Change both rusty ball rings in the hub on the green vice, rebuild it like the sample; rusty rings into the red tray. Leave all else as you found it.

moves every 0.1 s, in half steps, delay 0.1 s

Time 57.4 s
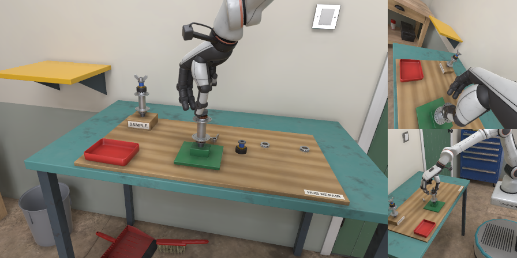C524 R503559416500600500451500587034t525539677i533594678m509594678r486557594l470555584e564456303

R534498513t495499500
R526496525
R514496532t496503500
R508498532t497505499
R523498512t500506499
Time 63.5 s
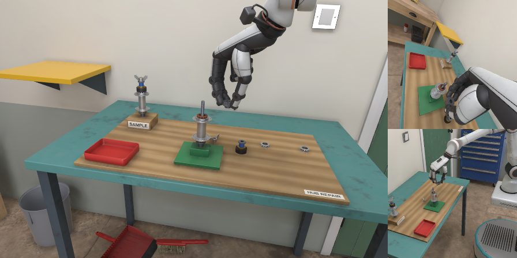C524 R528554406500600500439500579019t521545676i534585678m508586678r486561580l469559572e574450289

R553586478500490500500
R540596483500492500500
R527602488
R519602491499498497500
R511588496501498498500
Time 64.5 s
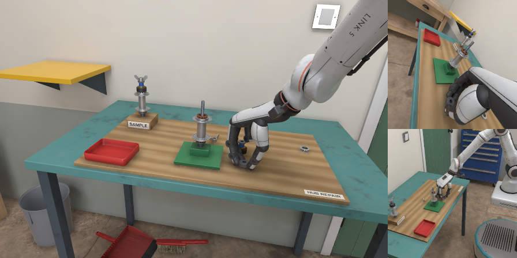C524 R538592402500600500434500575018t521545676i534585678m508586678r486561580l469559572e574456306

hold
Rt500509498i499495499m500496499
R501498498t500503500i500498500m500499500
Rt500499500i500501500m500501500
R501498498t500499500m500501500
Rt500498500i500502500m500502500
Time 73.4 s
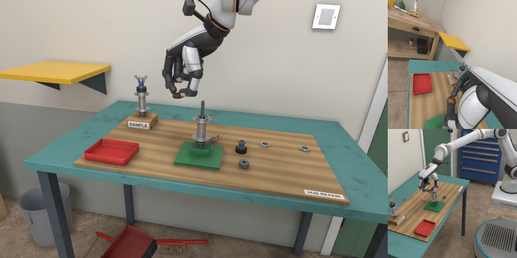C524 R485554416490599490436501577011t524543655i525586657m509564589r486560580l469559572e560460310

R411544498512480492500
R411544498512482492500
R411546498512482492500
R409548498511480494500
R413552499511480494500
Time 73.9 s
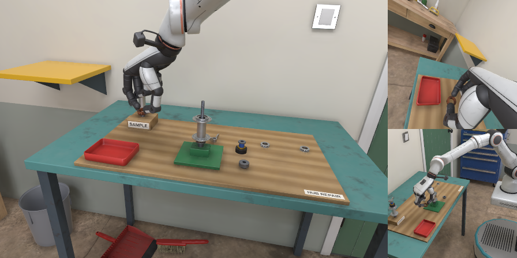C524 R461567416501600499423501564011t524543655i525586657m509564589r486561579l469559572e545471318

R419556500513482495500
R428562499511486496500
R444564499510488498500
R468554499
R487538499
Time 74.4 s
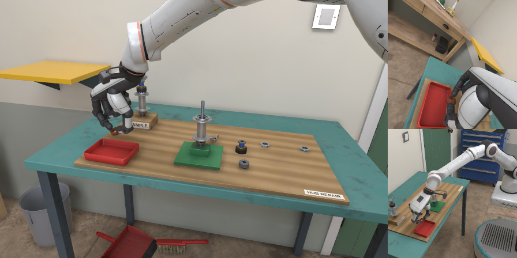C524 R444583417506600506416501553011t524543655i525586657m509564589r486561579l469559572e534484324

R498516499503498503500
hold
R503498499
hold
R501500498
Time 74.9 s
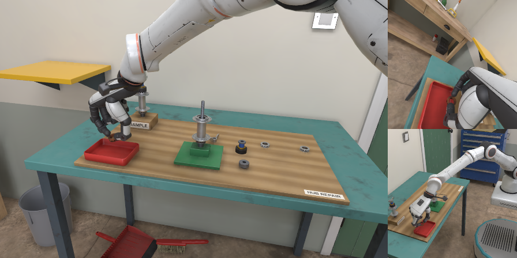C524 R443586417504600508415500553011t524543655i525586657m509564589r486561579l469559572e533484324

R502508496
R500518496
R500524496
R500522496500502500500
R502518496
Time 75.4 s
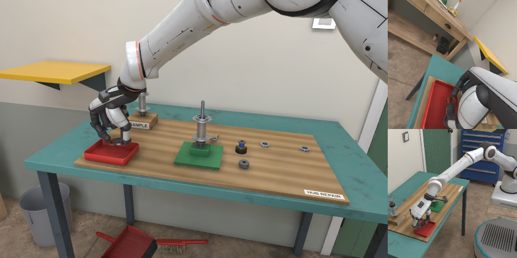C524 R443591416505600507415500553011t524543655i525586657m509564589r486561579l469559572e532486325

R502516496500500500500
hold
hold
hold
hold
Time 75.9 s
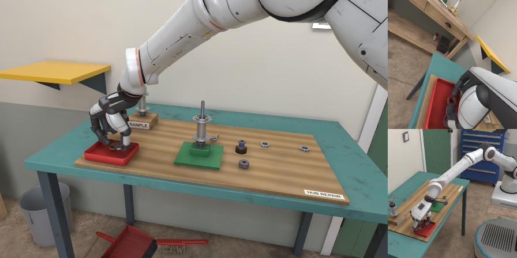C524 R443593416505600507415500553011t524543655i525586657m509564589r486561579l469559572e532487325

R501500498t501511496i502491496
Rt500504499i500497499
Rt500499500i500501500
R503494499t500498500
R503480499t500497500i500502500
R503464499t500496500i499506500m500499505r500499502l500499502
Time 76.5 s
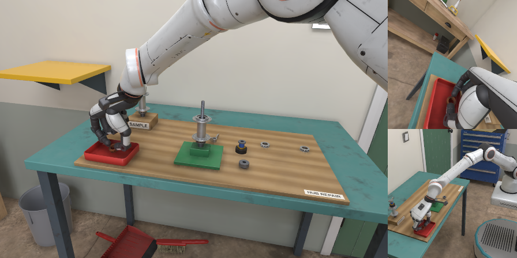C524 R443594416505600507415500553012t524542655i525587657m509564589r486561579l469559572e532487326

R508446497t500499500m500498510r500500506l501497507
R519436497497504501500m500497511r500498506l501498505
R542428499494510504500t500501499m500500508r500495506l501498508
R566426498491514505500m500500506r500497506
R584430497491516507500r500499507l501499505
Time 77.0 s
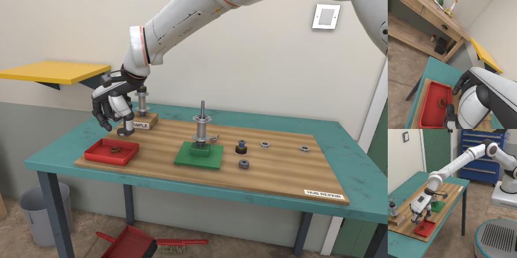C524 R447580416503600505417500556016t524540655i524593657m509561601r486558586l469556579e537480322

R593440497488518508500i500499499
R597450499487520510500l500500502
R601452498487522510500m500500501
R602452496488522508500
R602452496488520508500
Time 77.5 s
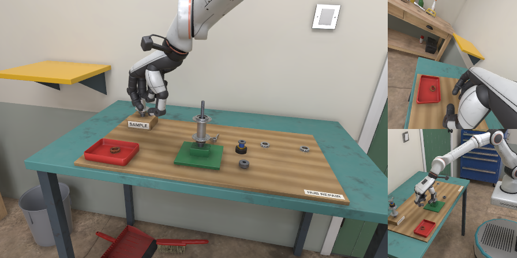C524 R471564416494600496429499570015t524540654i524593656m509562605r486557593l469555585e552466315

R599454497489520510500
R601458498489520510500
R597462497489520510500
R591470496492518509500
R569484497493512506500
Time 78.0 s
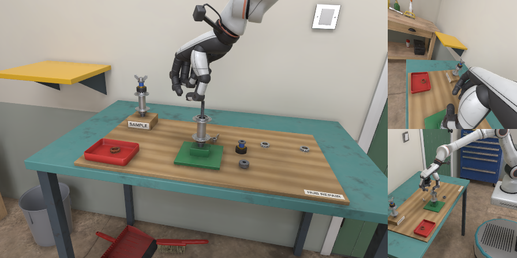C524 R497552415482598489445499583015t524540654i524593656m509561605r486557593l469555585e566457306

R545498498495508502500
R520504498497504501500
hold
hold
hold
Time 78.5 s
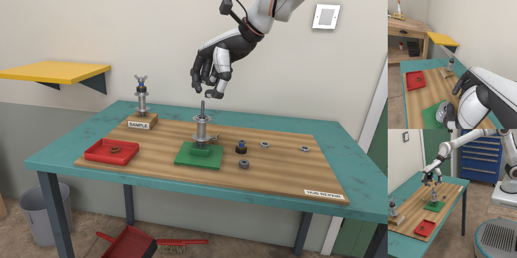C524 R507551415477597487451500587015t524540654i524593656m509561605r486557593l469555585e570455303

hold
hold
hold
R502514496t499494500i499506500
R502534496
R501554498
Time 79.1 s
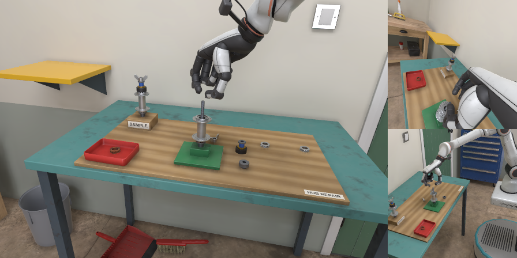C524 R507552415478597487451500587017t524539654i524594656m509561605r486557593l469555585e569455303

R502558501
R503552499
R503536497
R502518496
hold
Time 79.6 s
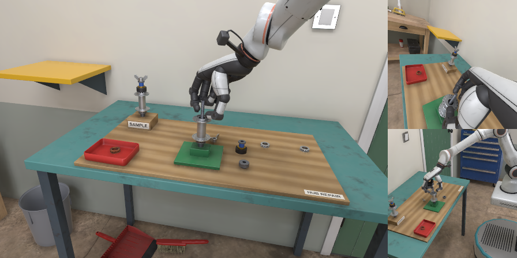C524 R508567415477597487451500587024t524535654i524598656m509562605r486557593l469555585e568458309

hold
hold
hold
Rt501508500i501495500
R501500498
Ri501495500
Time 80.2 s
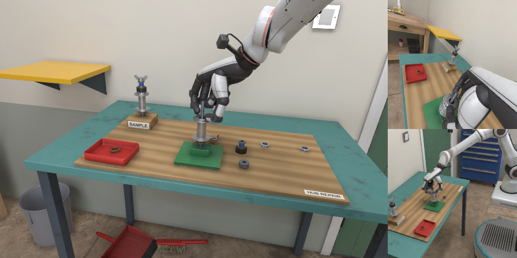C524 R507567415478597487451500587017t524540654i524595656m509562605r486557593l469555585e568458308

Rt500501500i500495500
Rt500496500i500499500
Rt500501498i501496498m500500498r500500498l501500498
Rt501509497i502491496m500499495r500500496l501501496
Rt501512496i502488495r500500496
